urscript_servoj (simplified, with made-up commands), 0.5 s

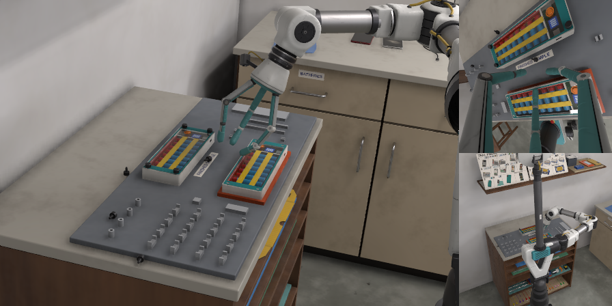R joints 99 77 -93 111 -85 62 -7, 551 -260 68, 35 32 -88, -69 -55 -47, 51, tips 0 -30 199, 29 16 200, -29 17 200. Torso joints 272. Base. Camera 110 1169 757, 27 -86 -43, -94 -33 7
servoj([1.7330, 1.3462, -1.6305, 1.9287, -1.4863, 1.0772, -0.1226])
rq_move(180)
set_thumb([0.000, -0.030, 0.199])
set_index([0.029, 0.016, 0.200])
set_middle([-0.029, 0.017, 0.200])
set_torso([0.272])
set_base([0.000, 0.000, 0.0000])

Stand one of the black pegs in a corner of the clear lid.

servoj([1.5312, 1.3793, -1.6273, 1.7321, -1.0823, 0.8253, -0.8730])
rq_move(223)
set_thumb([0.000, -0.017, 0.199])
set_index([0.015, 0.009, 0.200])
set_middle([-0.016, 0.009, 0.199])
set_base([0.000, 0.000, -0.0004])
